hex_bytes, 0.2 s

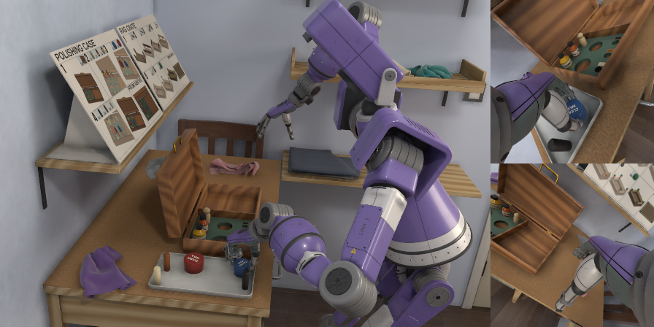R 144 594 1657, 0 100 0, -100 0 5, 96, tips 15 -12 123, 21 106 124, 4 106 125, -13 107 122. L 33 787 1125, 0 100 0, 81 0 -59, 41, tips 15 -18 124, 23 -74 125, 6 -75 125, -10 -40 58. Base. Camera 826, 2 39 92, 100 -5 0

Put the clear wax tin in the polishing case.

80080080080080080000080080080080080080080080080080080080080380275C800800800B918008008008008008008008008008007FA7F4800800800
